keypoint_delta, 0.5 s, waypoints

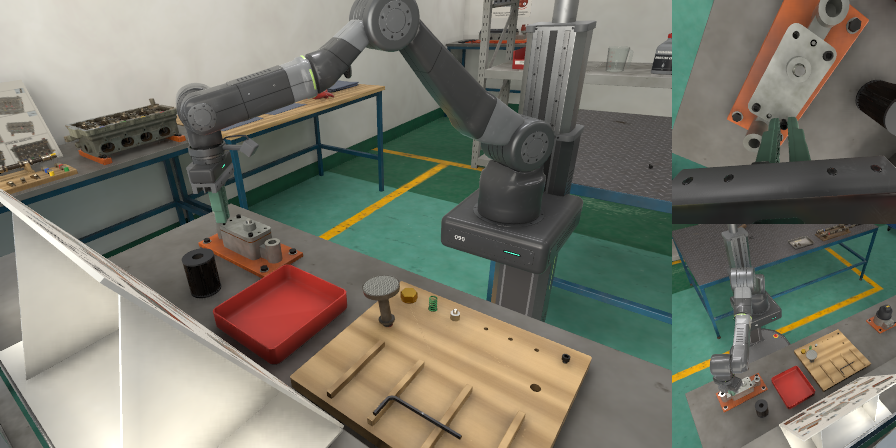R -263 382 803, 0 100 0, -9 0 -100, 9. Base. Camera 465, -3 46 89, 100 7 0

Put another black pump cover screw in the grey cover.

R500509500498499491500499509 B500500500
